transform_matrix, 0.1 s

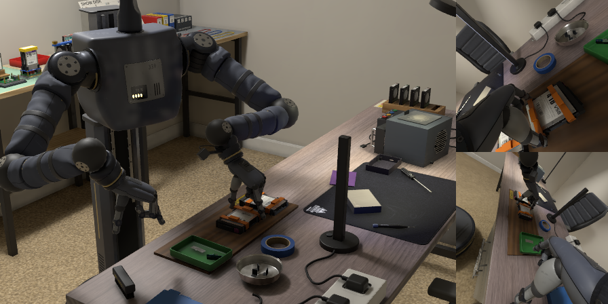R 528 -267 114, 0 0 -100, 23 97 0, 67, tips 15 -10 124, 15 100 126, 6 44 74, -10 40 66, -22 39 59. L 495 81 33, -1 -1 -100, -94 -33 2, 58, tips 15 2 125, 15 -96 127, 6 -45 63, -10 -43 55, -22 -42 51. Base. Camera 1704 -905 798, -74 57 -36, 61 79 -1
right matrix: -0.973 0.233 0.005 0.528 0.233 0.973 0.000 -0.267 -0.005 0.001 -1.000 0.114; gripper: 0.067; thumb: 0.015 -0.010 0.124; index: 0.015 0.100 0.126; middle: 0.006 0.044 0.074; ring: -0.010 0.040 0.066; little: -0.022 0.039 0.059
left matrix: 0.331 -0.944 -0.014 0.495 -0.944 -0.331 -0.009 0.081 0.004 0.017 -1.000 0.033; gripper: 0.058; thumb: 0.015 0.002 0.125; index: 0.015 -0.096 0.127; middle: 0.006 -0.045 0.063; ring: -0.010 -0.043 0.055; little: -0.022 -0.042 0.051
base: 0.000 0.000 0.000

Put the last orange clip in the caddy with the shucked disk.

right index: 0.015 0.104 0.124; little: -0.021 0.040 0.059
left matrix: 0.331 -0.944 -0.014 0.495 -0.944 -0.331 -0.009 0.081 0.004 0.016 -1.000 0.036; gripper: 0.055; thumb: 0.015 0.001 0.125; index: 0.015 -0.094 0.127; ring: -0.011 -0.043 0.055; little: -0.021 -0.042 0.051
